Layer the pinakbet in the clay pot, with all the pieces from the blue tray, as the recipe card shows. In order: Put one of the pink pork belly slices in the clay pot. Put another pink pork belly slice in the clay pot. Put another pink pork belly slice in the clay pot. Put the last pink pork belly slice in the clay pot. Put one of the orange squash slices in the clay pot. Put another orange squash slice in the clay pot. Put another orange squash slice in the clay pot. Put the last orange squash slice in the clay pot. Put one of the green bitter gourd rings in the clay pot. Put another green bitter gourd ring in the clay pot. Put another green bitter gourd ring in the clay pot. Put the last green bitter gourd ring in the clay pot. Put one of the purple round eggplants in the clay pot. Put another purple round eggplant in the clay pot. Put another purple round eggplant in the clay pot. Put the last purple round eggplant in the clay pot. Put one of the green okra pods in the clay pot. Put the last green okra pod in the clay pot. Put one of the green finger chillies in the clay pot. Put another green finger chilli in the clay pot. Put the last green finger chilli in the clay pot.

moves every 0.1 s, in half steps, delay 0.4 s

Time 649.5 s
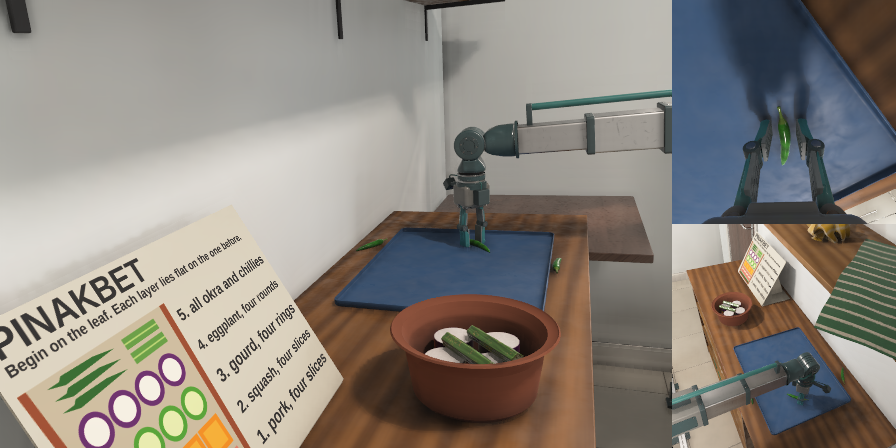C515 R573607586500600500591500541031e596549578

hold
R500488500
R501464498
R496436485
R489414460
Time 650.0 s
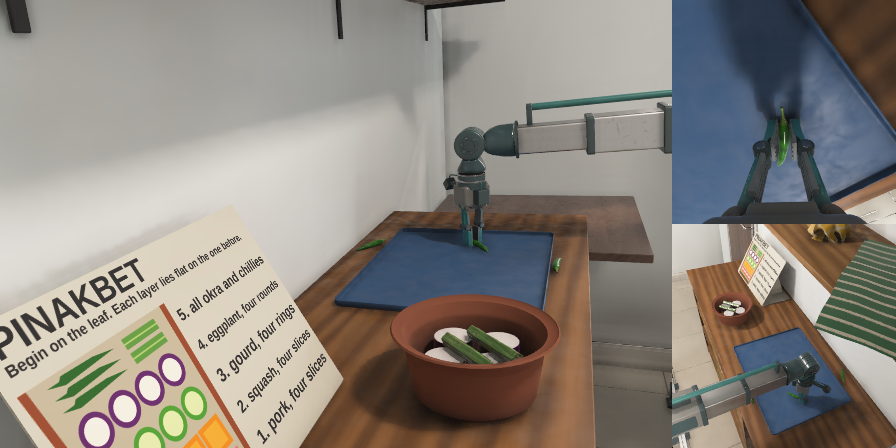C515 R573607586500600500591500541014e596549578

R480414429
R473432399500502500500
R468454380
R465472368
R464478365
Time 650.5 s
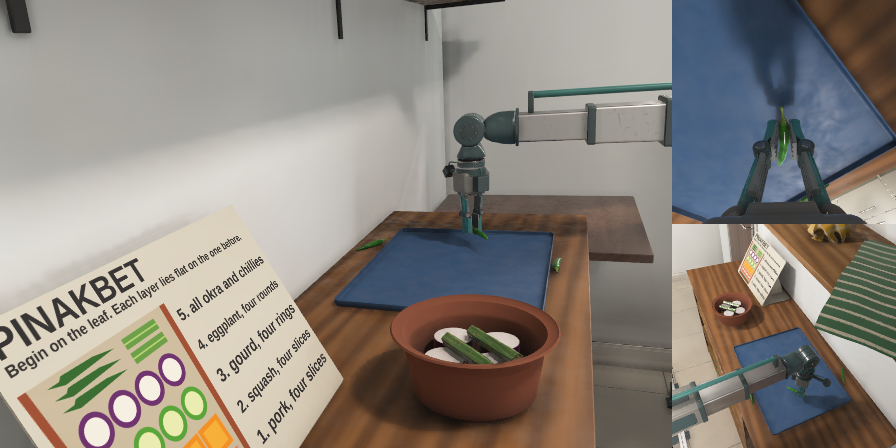C515 R572597583500600500591500541014e596542576

R463482362
R464482365
R463484362
R465484363
R463484362
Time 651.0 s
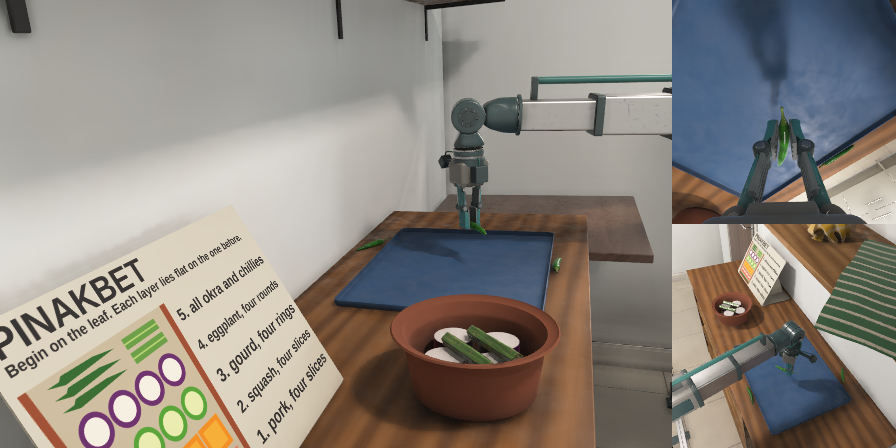C515 R565588558500600501591500540014e590533556

R462482364
R462482364
R465482363498502499500
R465482363
R465484363
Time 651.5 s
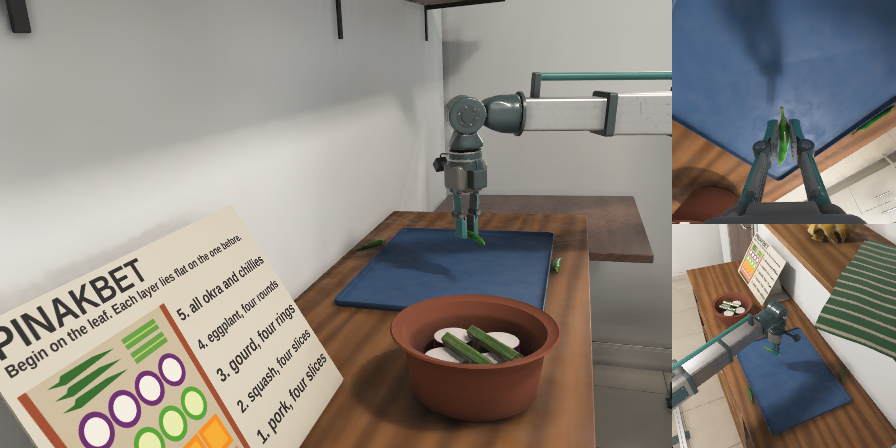C515 R557585530500600501592500540014e583530532

R463484362
R463486362
R463488362
R462490364
R462494364499502502500
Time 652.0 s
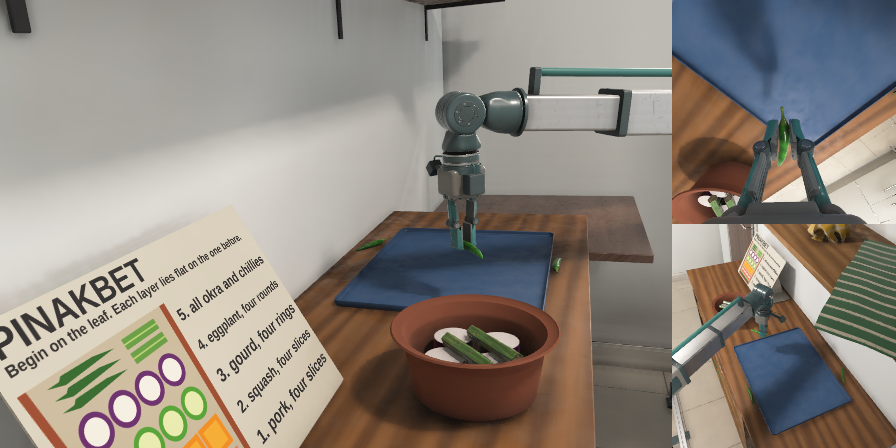C515 R549581503500600500592499540014e575527508

R463496362
R463498362
R463500362
R463500362
R467500373
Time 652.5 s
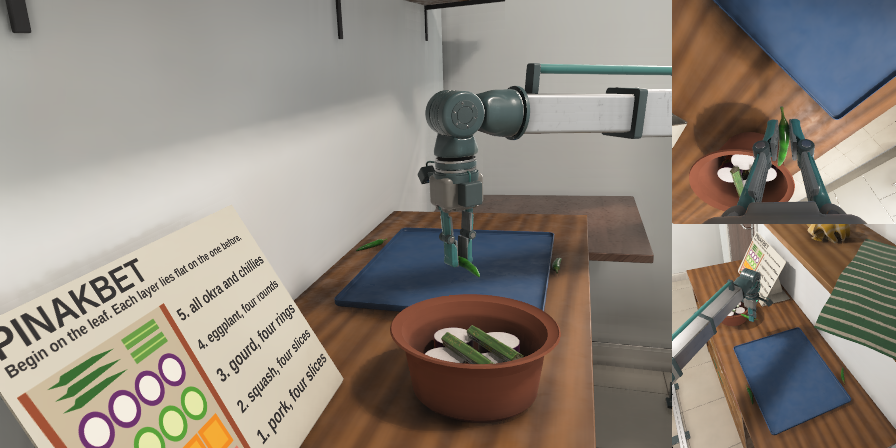C515 R542579475500600500592500539014e566525484

R473500395
R481500427
hold
R496500483
hold
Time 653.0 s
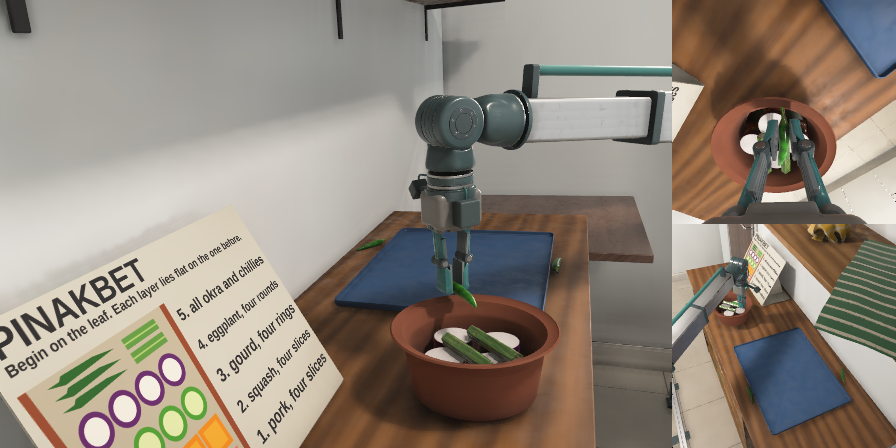C515 R534579448500600500592500539014e558524459

hold
hold
R500518500500492500500
R503538499500484500500
R503556499500484500500
R501562498
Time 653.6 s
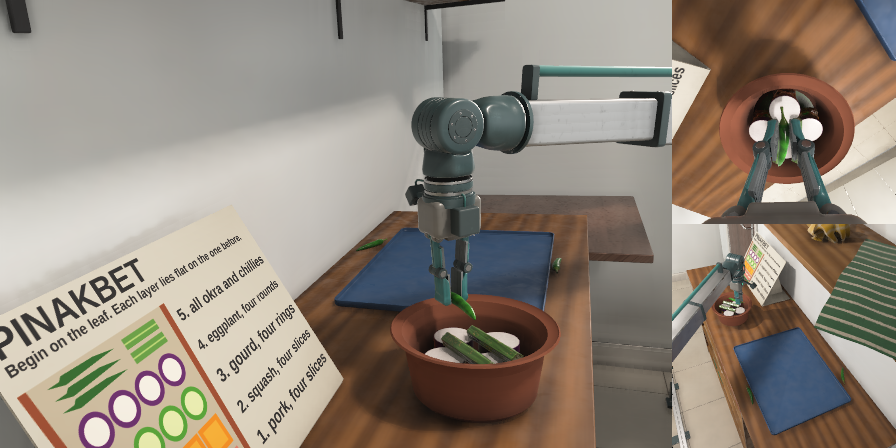C515 R532579441500600500592500539014e555524450

R500556500
R500544500
R500526500
R500514500
hold
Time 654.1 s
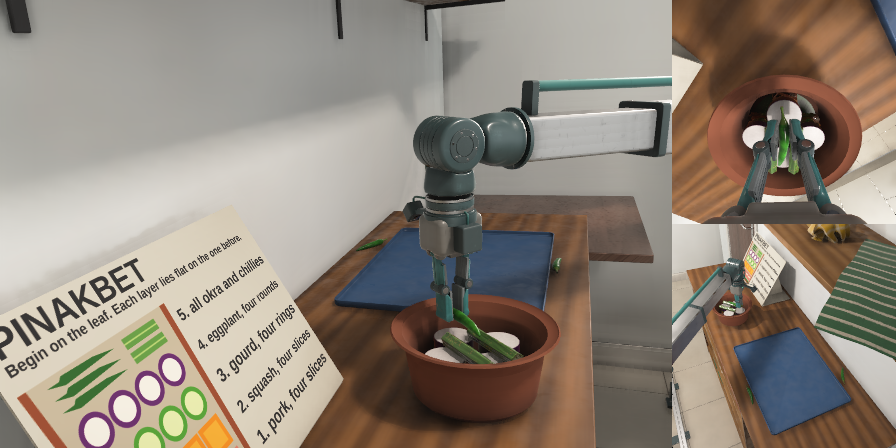C515 R532586440500600500589500545014e555531450

hold
hold
R500500500500500500505
hold
hold
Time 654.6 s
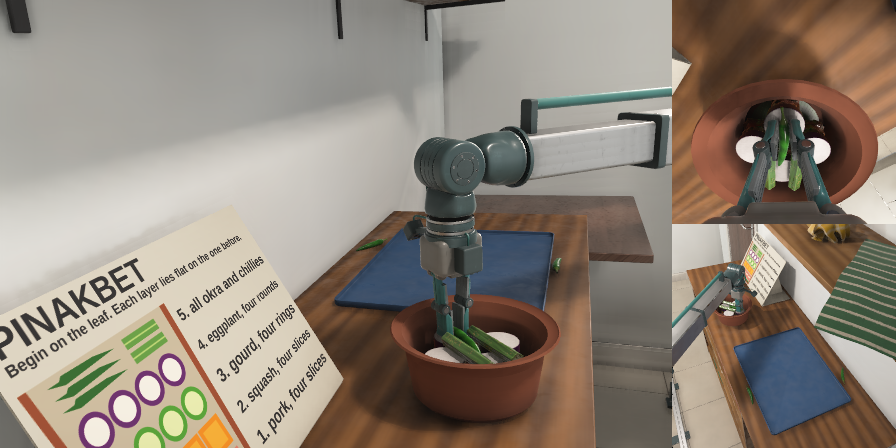C515 R532592440500600500589500546014e555536450

hold
R500496500
R501474503
R504450506
R522432531500498500500
R545428558500496500500
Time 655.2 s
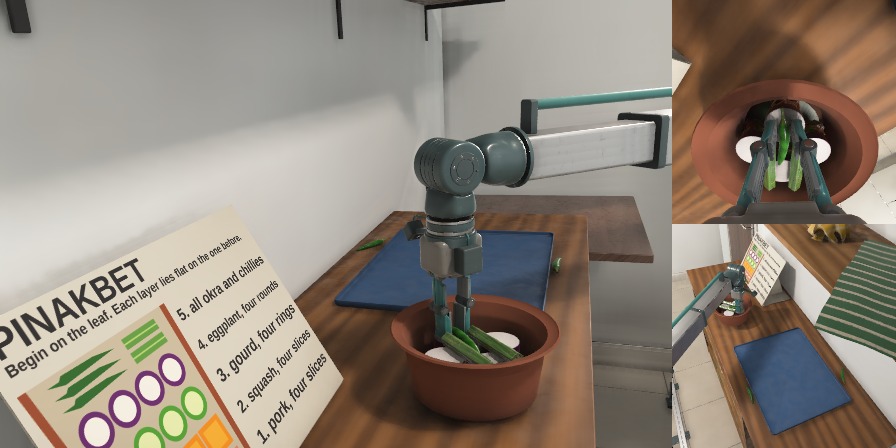C515 R532592440500600500589500546019e555536450

R565446587500494500500
R580468604500490500500
R585488612500488500500
R588498614501488498500
R588504616501488498500
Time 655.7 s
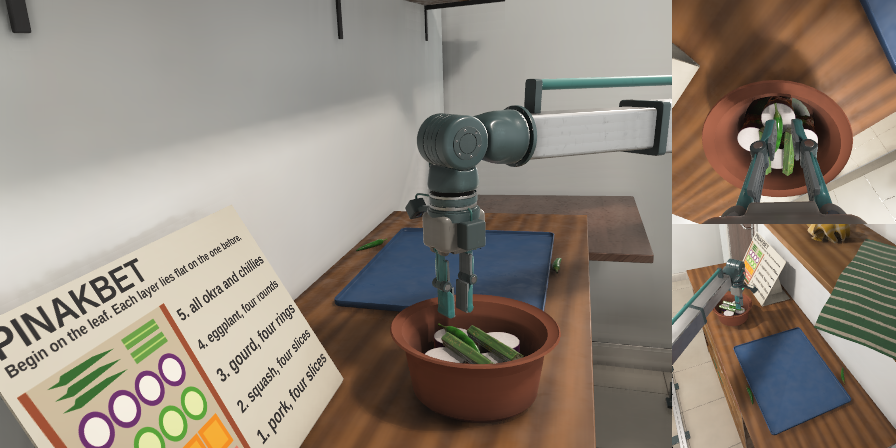C515 R535583444500600500589500547019e558528454

R588510616501488498500
R588516616500488500500
R588522614500488500500
R587526613500488500500
R587528613501488498500
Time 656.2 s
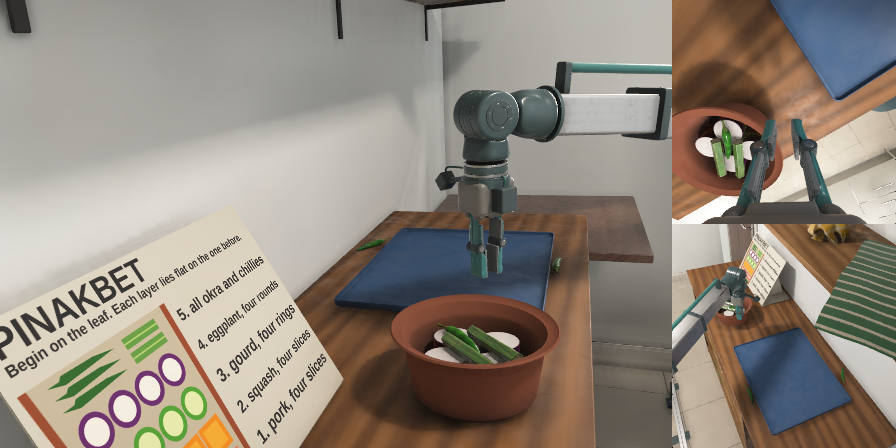C515 R552579466500600500585500553019e576525474

R587528613503488499500
R587526613502488501500
R587526613502488501500
R587528613500486500500
R587530613501486498500
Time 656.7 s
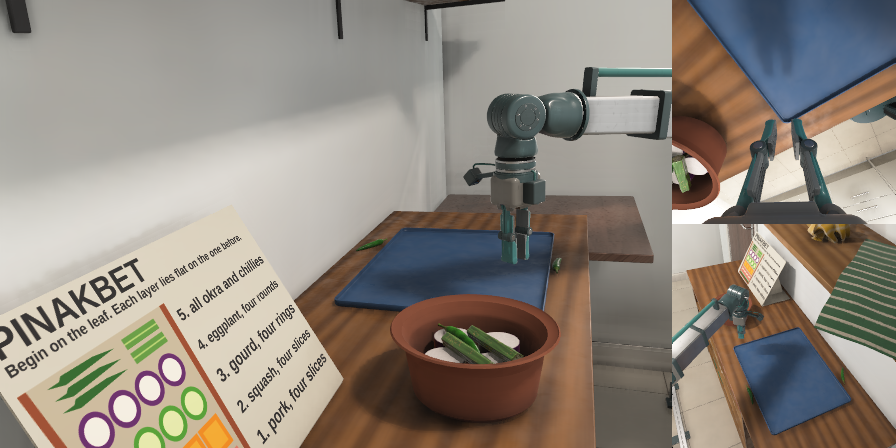C515 R570583489500600499580501560019e594529495

R587530613501488498500
R587528613501488498500
R584526610500488500500
R573522594502488501500
R557518574502490501500
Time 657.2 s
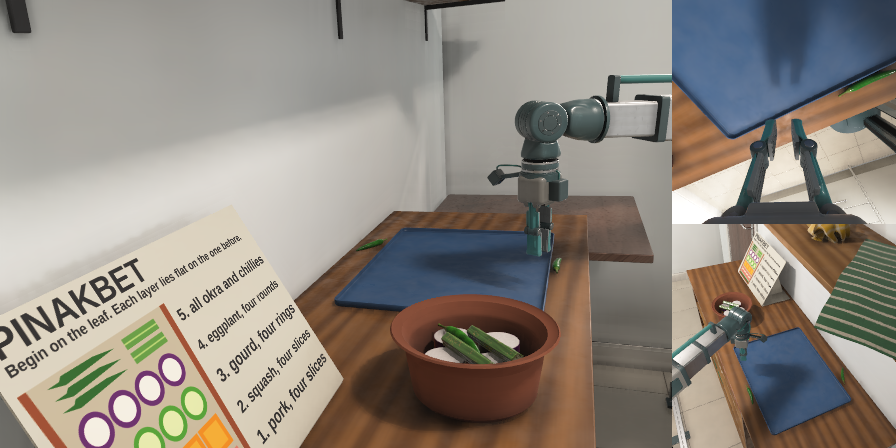C515 R588589513500600500574501567019e613534515

R535512545
hold
R506502507
hold
hold
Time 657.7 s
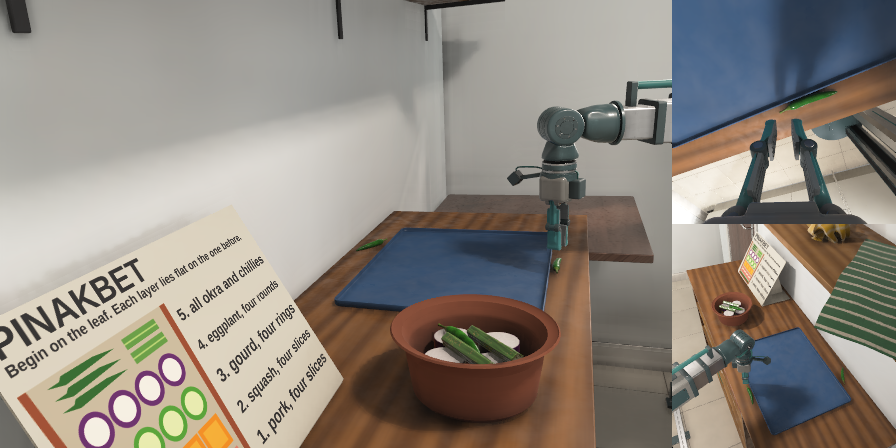C515 R604594533500600500568501573019e629538532

R503504497500500500540
R507510494500500500540
R510520491500500500540
R510528491500500500540
R509540495500500500540
R505548498500500500529
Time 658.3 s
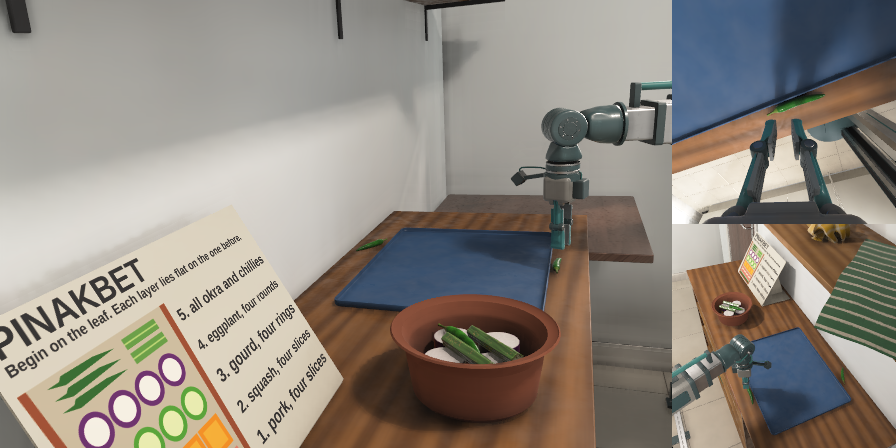C515 R606595536500600500567500574019e631539534

R503552499
R501548498
R501538498
R500526500
R502514505
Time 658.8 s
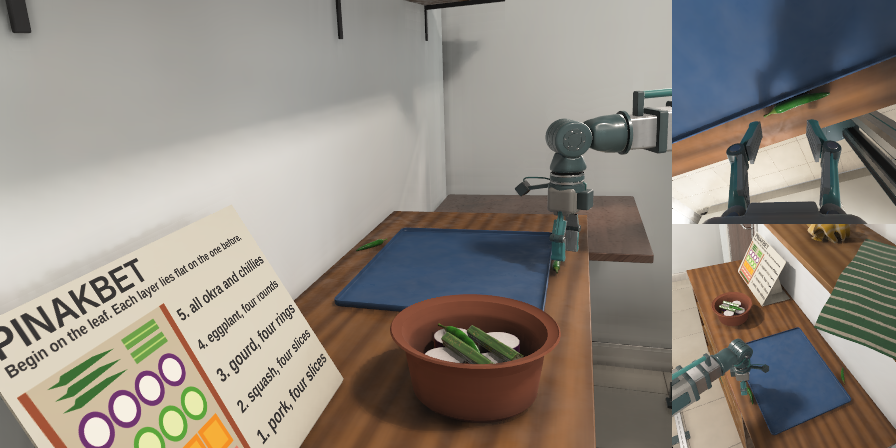C515 R608601535500600500567500574064e633544533

R503506512
R509500519
R515500526
R523500527499500497500
R530500526497500497500
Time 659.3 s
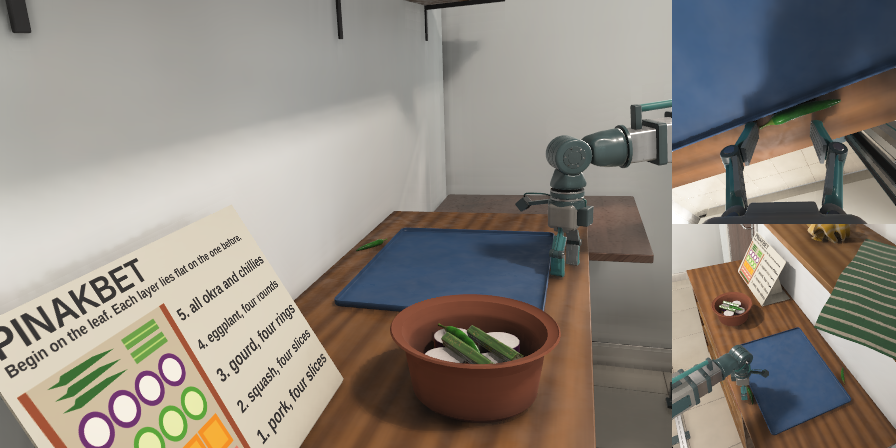C515 R608609535500600500567500574066e633550533

R538500523497500497500
R544498519497500497500
R547498513496500494500
R544498508496500494500
R539500506
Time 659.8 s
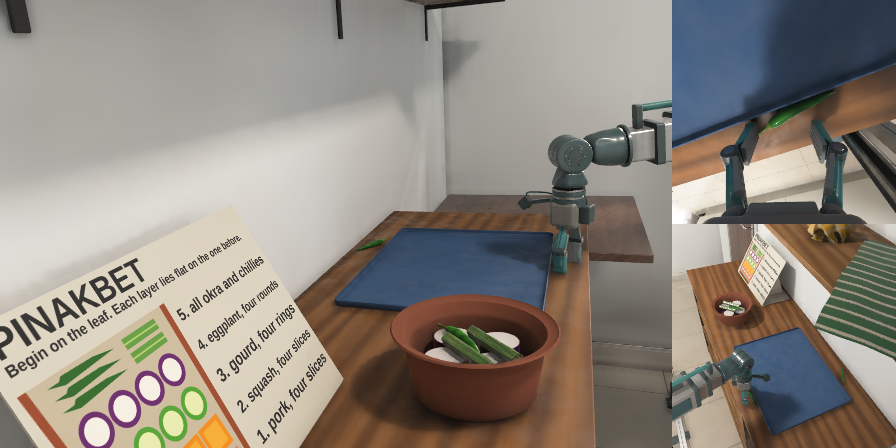C515 R611609539501600499567500574066e636550537

R533498503
R522490500
R510482498
R502476496
R499474497500502500500
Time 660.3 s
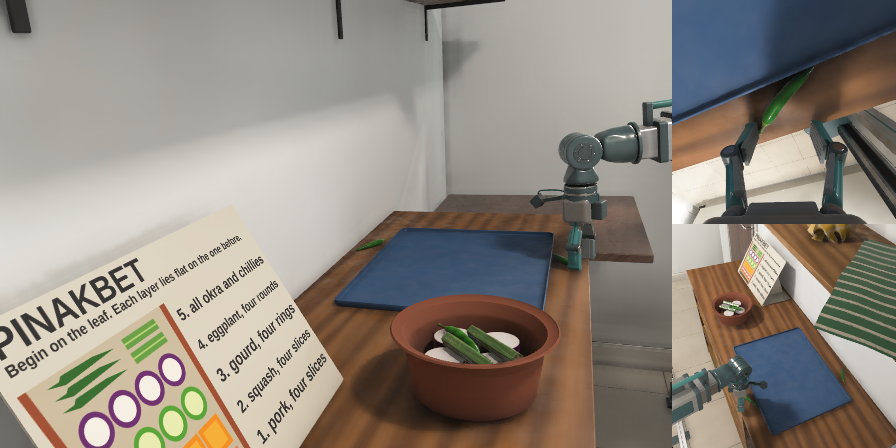C515 R620609542504600497567500574066e643550541

R496470500500516500500
R495466502502530501500
R491464507504542502500
R485466511503548503500
R478472517503550503500
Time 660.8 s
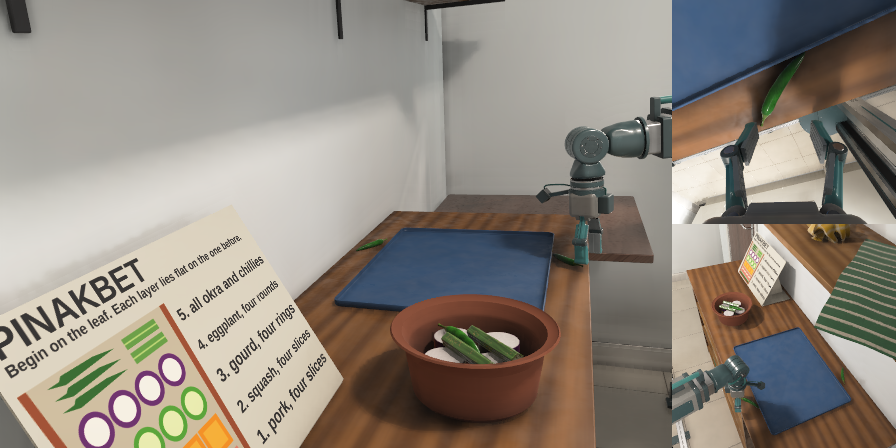C515 R623605542504600497567500574066e645547540

R472476521503550503500
R469480522504550502500
R469484522504548502500
R474488519504544502500
R480490517504538502500
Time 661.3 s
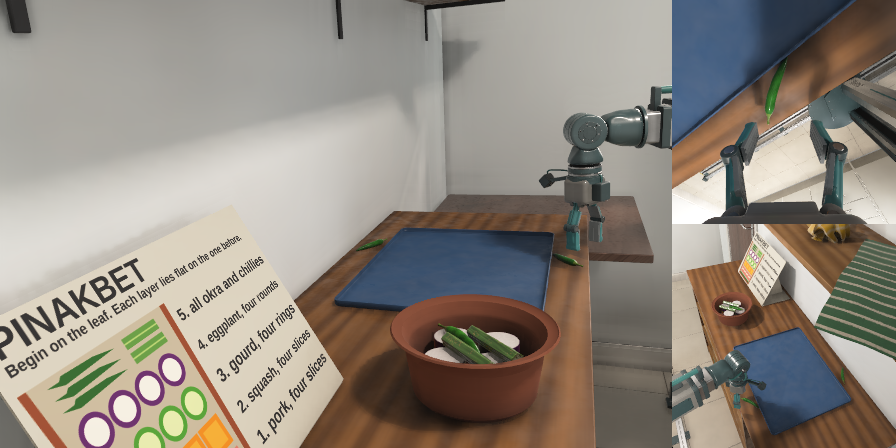C515 R621599543502600497585500553066e644542541

R487494510502526501500
hold
hold
hold
R500500500
